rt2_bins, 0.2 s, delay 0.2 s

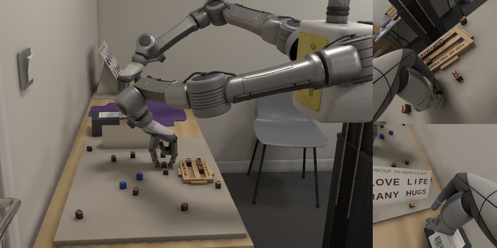R 673 -387 158, 0 0 -100, 71 71 0, 9, tips 16 33 134, 17 68 135, 7 47 80, -11 44 72. L 563 -47 32, 0 -1 -100, 100 1 0, 12, tips 15 -31 135, 16 -72 136, 7 -47 78, -10 -43 70. Base. Camera 646 1223 577, -11 -95 -31, -99 11 3

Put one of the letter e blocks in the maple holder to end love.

0 128 128 128 128 128 128 232 128 128 128 128 128 128 128 128 128 128 128 128 128 127 140 128 128 128 224 128 128 128 128 128 128 128 128 128 128 128 128 128 128 128
